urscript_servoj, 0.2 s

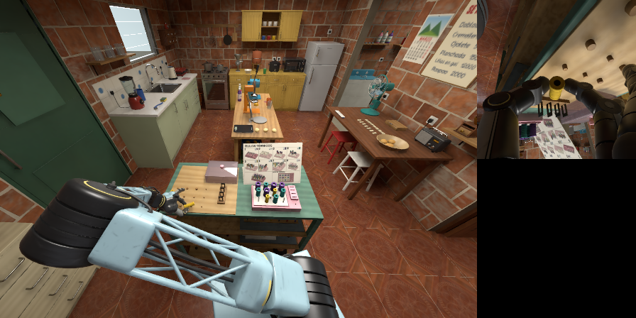R joints -70 55 -36 101 -3 38 35, 621 349 939, 28 -44 -85, 95 27 17, 18, tips 0 -21 176, 30 103 172, 0 20 178, -30 104 172. Torso joints 606. Base. Head -15 41. Camera 21 182 1766, 73 -20 -65, -27 -96 0
servoj([-1.2246, 0.9558, -0.6271, 1.7603, -0.0573, 0.6674, 0.6073])
rq_move(225)
set_thumb([0.000, -0.021, 0.176])
set_index([0.030, 0.103, 0.172])
set_middle([0.000, 0.020, 0.178])
set_ring([-0.030, 0.104, 0.172])
set_torso([0.606])
set_base([0.000, 0.000, 0.0000])
set_head([-0.2685, 0.7082])

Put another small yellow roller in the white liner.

servoj([-1.1465, 0.8730, -0.5754, 1.8097, -0.0342, 0.6087, 0.5302])
rq_move(250)
set_thumb([0.000, -0.017, 0.174])
set_index([0.030, 0.101, 0.173])
set_middle([0.000, 0.012, 0.175])
set_ring([-0.030, 0.103, 0.173])
set_base([0.000, 0.000, 0.0005])
